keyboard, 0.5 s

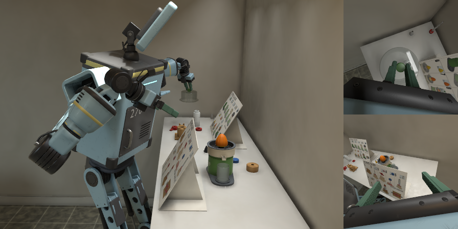R -21 290 1120, 70 56 44, 53 0 -85, 110. L 125 445 2321, 27 89 36, 81 -1 -59, 22. Base. Camera 714, 0 26 96, 100 -1 0

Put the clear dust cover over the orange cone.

L> d75 r56 s128 e16 x22
